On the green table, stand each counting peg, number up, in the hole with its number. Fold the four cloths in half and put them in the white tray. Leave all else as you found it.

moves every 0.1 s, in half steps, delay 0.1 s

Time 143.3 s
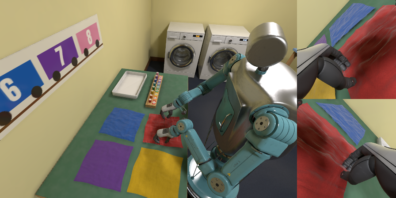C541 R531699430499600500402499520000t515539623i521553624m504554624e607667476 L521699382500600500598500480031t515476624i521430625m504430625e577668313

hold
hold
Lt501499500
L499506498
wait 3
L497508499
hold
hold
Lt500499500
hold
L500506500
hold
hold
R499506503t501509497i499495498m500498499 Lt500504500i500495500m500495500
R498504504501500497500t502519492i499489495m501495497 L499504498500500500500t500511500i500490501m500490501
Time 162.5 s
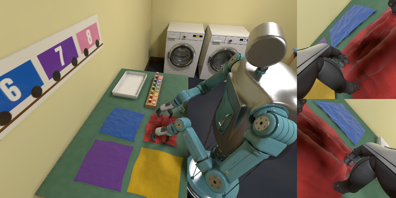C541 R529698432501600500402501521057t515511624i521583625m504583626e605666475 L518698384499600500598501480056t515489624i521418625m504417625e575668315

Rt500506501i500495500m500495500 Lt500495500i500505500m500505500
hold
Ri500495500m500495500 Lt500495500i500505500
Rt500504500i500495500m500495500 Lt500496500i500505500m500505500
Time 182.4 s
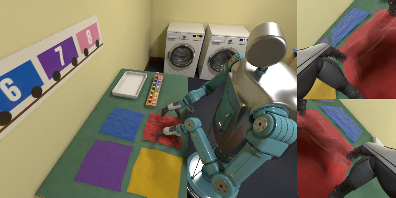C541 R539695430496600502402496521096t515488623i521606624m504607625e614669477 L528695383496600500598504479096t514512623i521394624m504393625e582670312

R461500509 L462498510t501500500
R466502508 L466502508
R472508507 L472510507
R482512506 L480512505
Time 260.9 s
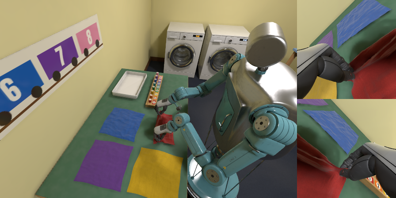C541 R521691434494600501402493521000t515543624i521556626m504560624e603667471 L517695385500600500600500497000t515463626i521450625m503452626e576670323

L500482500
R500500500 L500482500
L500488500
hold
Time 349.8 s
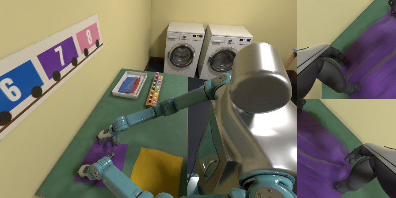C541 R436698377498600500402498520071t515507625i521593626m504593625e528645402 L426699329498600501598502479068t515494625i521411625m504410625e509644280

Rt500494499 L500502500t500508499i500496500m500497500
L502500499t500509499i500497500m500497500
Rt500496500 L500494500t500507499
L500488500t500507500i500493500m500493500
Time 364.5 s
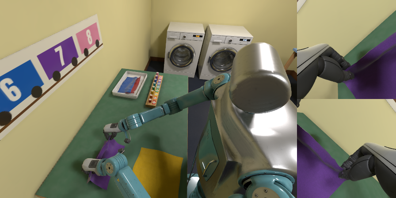C541 R443680376473596505406473519000t515538626i521552626m505552627e537653412 L431680329474596505595527482000t515462625i521447626m504448626e515652269

R494456501502498508500e492486511 L496460502502500508500
R490458503503500510500e492488506 L494460501502500508500
R484460504503500510500 L489460501502500508500
R474464506503498510500 L484464504503500510500
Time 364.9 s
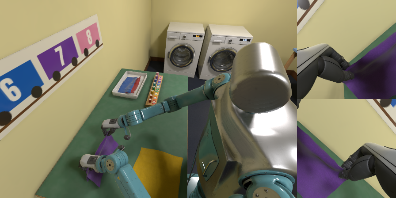C541 R441670376467594506408466518000t515538626i521553626m505552627e535650414 L429671329468594506593533483000t515462625i521447626m504448626e514650268

R468470507501498511500 L477468507501500511500
R464476509502498513500 L472472507501498511500
R462478510502498513500 L470474506502498513500e487484509
R462480510503498510500 L468476507504498512500
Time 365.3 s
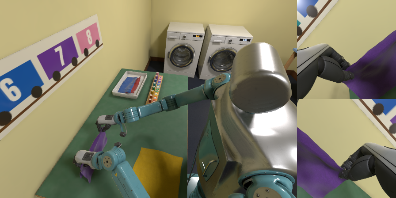C541 R433664378459591507410459516000t515538626i521553626m505552627e533648414 L424664330460592507590540484000t515462625i521447626m504448626e512648269

R462478510503498510500 L466478508504498512500
R462480508501498511500 L467480510501498511500
R460480509501498511500 L467480510501498511500
R461480511501498511500 L468480507504498512500
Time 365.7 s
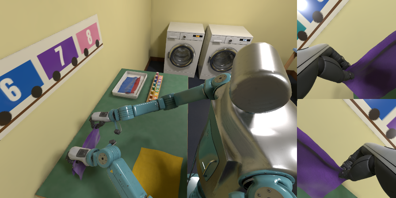C541 R425659380452588508414452514000t515538626i521553626m505552627e530644412 L416659332453588507587548485000t515462625i521447626m504448626e510645272

R462480510502498513500 L468478507502498513500
R466482508501498511500 L470480508501498511500
R469484509502498508500 L472482507503498510500
R477486507502500508500 L478488504502500508500
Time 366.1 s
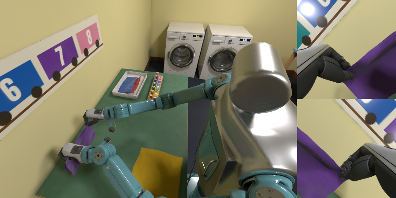C541 R417655382446584508417445512000t515538626i521553626m505552627e527641410 L409655334446584508583555488000t515462625i521447626m504448626e508642277

R486492503 L486492503500500504500
R492496502
hold
hold
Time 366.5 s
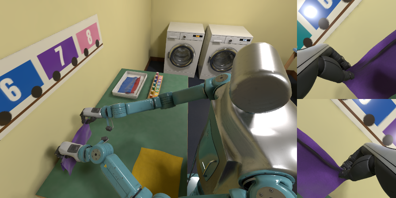C541 R414653383444582508419443512000t515538626i521553626m505552627e525639409 L407653334443582508581557488000t515462625i521447626m504448626e507640279

hold
L500500500
B500498500
B500493499
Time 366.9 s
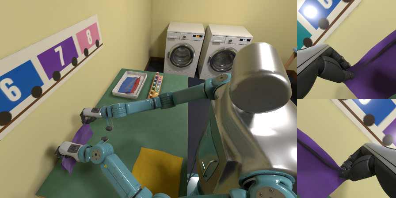C541 R414653383444582508419443512000t515538626i521553626m505552627e525639409 L407653335443582508581557488000t515462625i521447626m504448626e507640279

B500486499
B500479498
B500473497
B500466497
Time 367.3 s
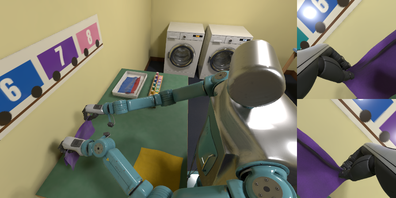C541 R415653391444582509419443513000t515538626i521553626m505552627e526639415 L408653342443582509581557488000t515462625i521447626m504448626e508640285

R500500500 B500460497
B500455496
B500450495
B500445495
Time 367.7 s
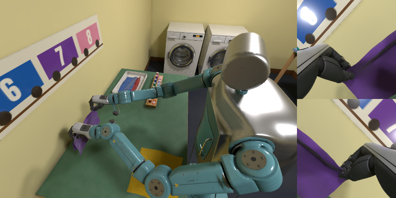C541 R419653414444582510419443514000t515538626i521553626m505552627e531639438 L411653366444582509581557486000t515462625i521447626m504448626e510640309

B499441495
B499438495
B500435494
B500433494
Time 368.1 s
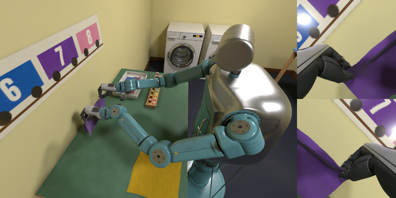C541 R425653444444582510419443515000t515538626i521553626m505552627e537639467 L416653397444582510581557485000t515462625i521447626m504448626e514640337

B500431494
B499430494
B499429493
B499430493
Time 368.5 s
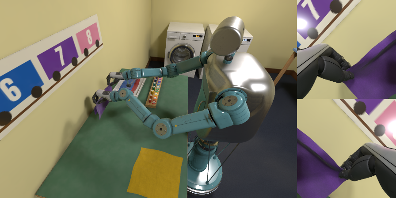C541 R431653474444582511419443516000t515538626i521553626m505552627e543639491 L421653427444582511580557484000t515462625i521447626m504448626e518640362

B500431494
B500433494
B500435494
B500438494
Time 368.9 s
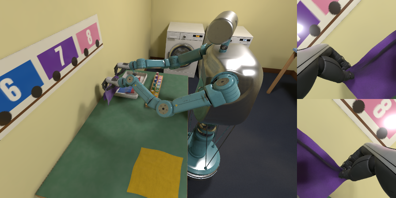C541 R438653508444582512420443518000t515538626i521553626m505552627e551639523 L428653461444582512580557482000t515462625i521447626m504448626e523640394

B500441495
B499445495
B499450496
B500455496
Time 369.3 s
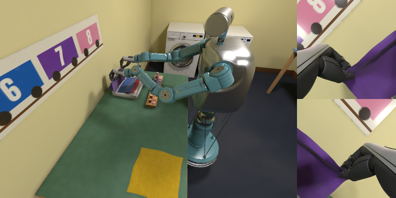C541 R445653537445582513420443519000t515538626i521553626m505552627e558639550 L434653489444582513580557481000t515462625i521447626m504448626e529640422

B500461496
B500467497
B500473498
B500479498
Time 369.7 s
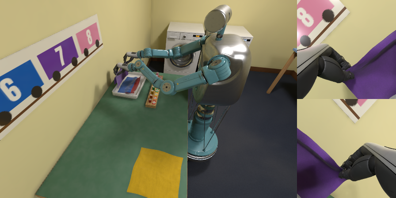C541 R451653556445582514420443520000t515538626i521553626m505552627e564639571 L439653509444582514580557480000t515462625i521447626m504448626e533640443

B500486499
B500493499
hold
hold
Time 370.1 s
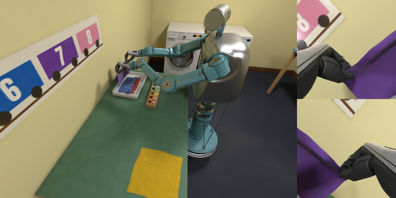C541 R452653560445582514420443520000t515538626i521553626m505552627e565639575 L440653513445582514579557480000t515462625i521447626m504448626e534640447

hold
hold
hold
hold
R498502501 L498502501
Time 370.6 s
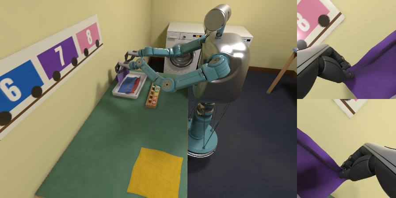C541 R452653560445582514420443520000t515538626i521553626m505552627e565639575 L440653513445582514579557480000t515462625i521447626m504448626e534640447

R497506502 L497506502
R494512502 L494512502
R490518504 L489516502
R488522503 L488520503
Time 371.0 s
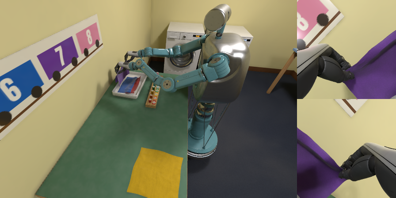C541 R451655560445582514420443520000t515538626i521553626m505552627e565639574 L439655513445582514580557480000t515462625i521447626m504448626e534640448

R486522504 L486524504
R488524503 L486526504
R489526505 L489526505
R493528504 L494526502
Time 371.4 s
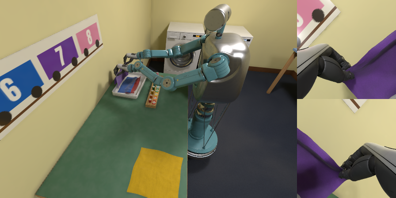C541 R448660561445582514420443520000t515538626i521553626m505552627e564638571 L436660514445582514580557480000t515462625i521447626m504448626e534640451

R497528499 L497528499
R500530500 L500530500
R503530501 L503530501
R508526497 L509526499
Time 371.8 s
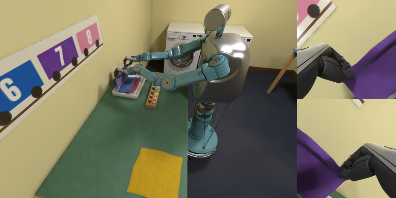C541 R447666562445582514420443520000t515538626i521553626m505552627e564639569 L435666514445582514579557480000t515462625i521447626m504448626e535640453

R514522496499500498500 L514522496499500498500
R518520495500500496500 L517520494500500496500
R518520495500500496500 L518520495500500496500
R518522495500500496500 L518520495500500496500
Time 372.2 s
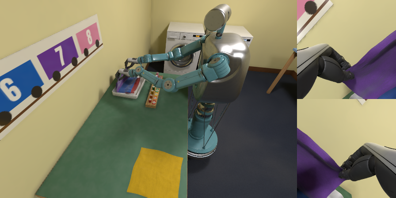C541 R450671561446583514419445521000t515538626i521553626m505552627e566642569 L438671514446583514581556480000t515462625i521447626m504448626e537643452

R518520495500500496500 L518522495498500494500
R520518494498500494500 L518520495
R520520494497500495500 L520520494498500494500
R519520497498500494500 L520518494498500494500
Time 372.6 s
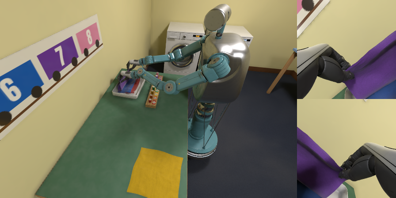C541 R455676559450585513417448521000t515538626i521553626m505552627e569646571 L443676512450585513583552479000t515462625i521447626m504448626e539648449

R521520496498500494500 L520518494498500494500
R520518494498500494500 L520520494498500494500
R520518494498500494500 L520518494498500494500
R520518494498500494500e509506511 L521518496498500494500
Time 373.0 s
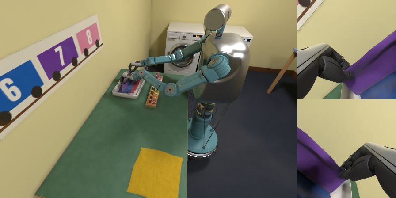C541 R459680558453587512415452522000t515538626i521553626m505552627e571649572 L447680511453587512585548479000t515462625i521447626m504448626e541650447

R520518494498500494500 L520518494498500494500e503506486
R521516496498500494500 L521518496498500494500
R522518493497500492500 L520518494497500492500
R520518494497500492500 L520516494497500492500
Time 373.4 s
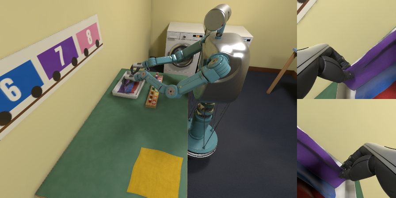C541 R464684557457590511413456522000t515538626i521553626m505552627e574650574 L452684510457590511587544478000t515462625i521447626m504448626e542652444

R521516496497500492500 L520516494497500492500
R518514495498500494500 L521514496498500494500
R517512497498500494500 L518512495498500494500
R511508495 L512508497500500496500
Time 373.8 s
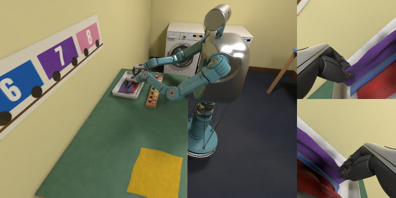C541 R468687556462592510411461523000t515538626i521553626m505552627e576652575 L457687509462592510589539477000t515462625i521447626m504448626e544654443

R506506498500500496500 L506506498500500496500
hold
R502500499
hold
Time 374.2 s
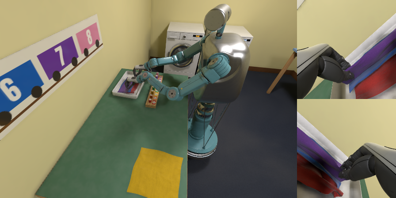C541 R470688556464593509410463523000t515538626i521553626m505552627e577653575 L458688509464593509590537477000t515462625i521447626m504448626e544654442

R500500500
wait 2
R498498501501500502500 L498498501501500502500
R496494500 L496496500499500503500
R491490501499500503500 L491490501499500503500
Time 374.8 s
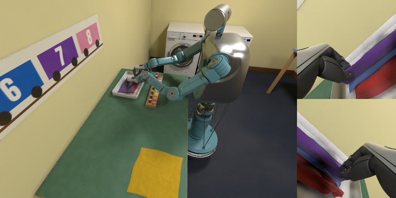C541 R470688556464593509410463523000t515538626i521553626m505552627e577653575 L458688509464593510590538477000t515462625i521447626m504448626e544654442

R486486504500500504500 L488486503500500504500
R484484505502500506500 L483482503502500506500
R482480505503500508500 L482480505503500508500
R482480505503500508500 L482480505503500508500
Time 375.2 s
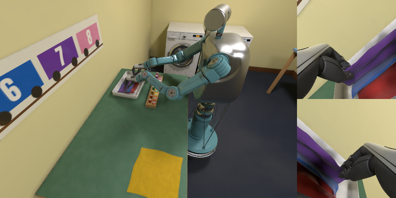C541 R467686556461592510411460523000t515538626i521553626m505552627e575652575 L455685509461591510589540477000t515462625i521447626m504448626e543653443

R482480505502500506500 L482480505502500506500
R482480505502500506500 L480478506502500506500
R480478506503500508500 L480480506503500508500
R480480506501500509500 L479482504503500508500
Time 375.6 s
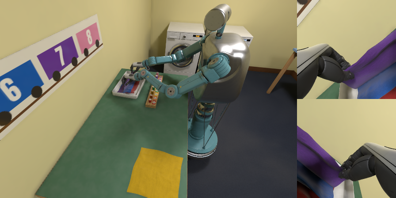C541 R463681557456589511414455522000t515538626i521553626m505552627e573650574 L451681511456589511586545478000t515462625i521447626m504448626e541651445

R482480505501500509500 L479482504501500509500
R482480505503500508500 L477484505501500509500
R480482506503500508500 L478486507503500508500
R479482504503500508500 L477486505503500508500
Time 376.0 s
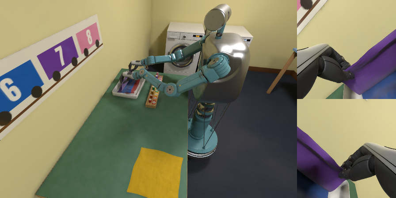C541 R458676559450586513417449521000t515538626i521553626m505552627e571648572 L445677512450586512583551479000t515462625i521447626m504448626e540648448

R480482506503500508500 L477484505503500508500
R482482505503500508500 L480486506503500508500
R486486504502500506500 L483488506502500506500
R489490502500500504500 L488492503500500504500
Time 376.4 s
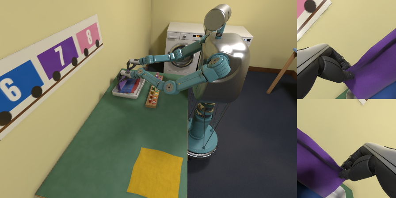C541 R454672560446583514419444520000t515538626i521553626m505552627e569646571 L441674513446583514580556480000t515462625i521447626m504448626e539647450

R494494502 L492494503
L496498500501500502500
R498498501
hold
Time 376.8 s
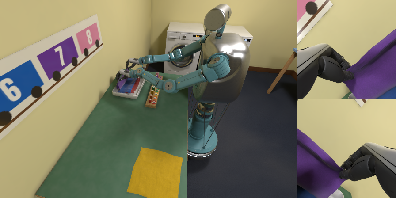C541 R452671560444582514421443520000t515538626i521553626m505552627e568645571 L439672513444582514579558480000t515462625i521447626m504448626e538645451

R500500500
hold
hold
hold
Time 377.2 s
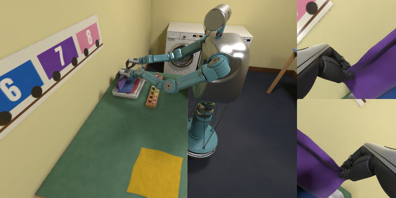C541 R452671560444582514421443520000t515538626i521553626m505552627e568645570 L439672513444582514579558480000t515462625i521447626m504448626e538645451

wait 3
R500502500 L500502500
R500506500 L502506499
R500512500 L503510501
R502516499 L500514500
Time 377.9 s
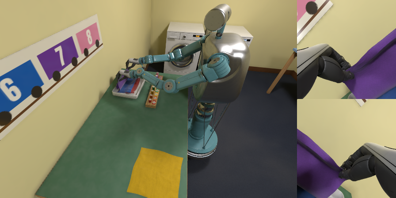C541 R452672560444582514421443520000t515538626i521553626m505552627e568645570 L439673513444582514579558480000t515462625i521447626m504448626e538646451

R503518498 L500518500499500498500
R506520498 L502520499
R511520498499500498500 L506520498499500498500
R514518496498500497500 L508518497
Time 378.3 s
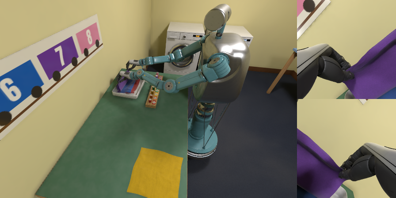C541 R453675560444582514421443520000t515538626i521553626m505552627e569647569 L439677513444582514579557480000t515462625i521447626m504448626e539646452

R514516496498500494500e506504510 L510516496500500496500
R514516496498500494500 L512514497498500494500
R515516498498500494500 L515514498498500494500
R517516497 L514514496498500494500
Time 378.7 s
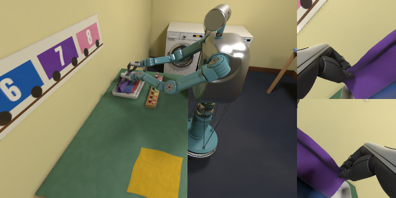C541 R456679559447584513419446521000t515538626i521553626m505552627e571648571 L441680513447584514581555479000t515462625i521447626m504448626e540648451

R517516497500500496500 L514514496498500494500
R516516495498500494500 L514514496498500494500e500502488
R516516495498500494500 L512514497498500494500
R517516497498500494500 L512514497498500494500
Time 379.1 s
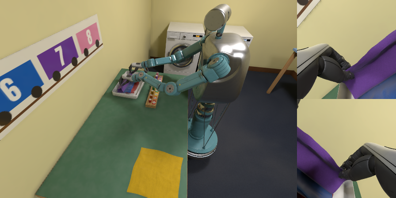C541 R460683558451586512417449521000t515538626i521553626m505552627e573650572 L445683512451586513583551479000t515462625i521447626m504448626e541649449

R517516497498500494500 L513514499497500492500
R515514498498500494500 L512514497497500492500
R514512496498500494500 L512512497498500494500
R512512497498500494500 L510512496500500496500
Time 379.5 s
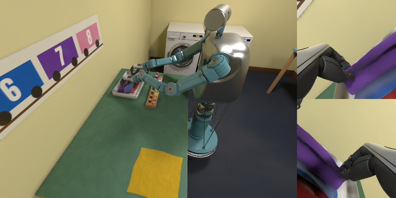C541 R463686557454588511415453522000t515538626i521553626m505552627e575652573 L447686511455589511586546478000t515462625i521447626m504448626e541650448

R508510497 L506506498498500497500
R506506498499500498500 L504504500
hold
hold
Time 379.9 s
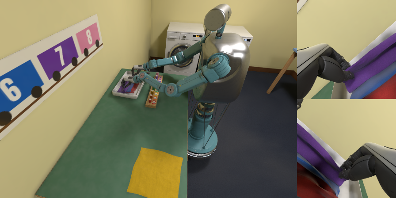C541 R465688557457590511413456522000t515538626i521553626m505552627e576653573 L449688511457590510587544478000t515462625i521447626m504448626e542651448

hold
hold
hold
hold
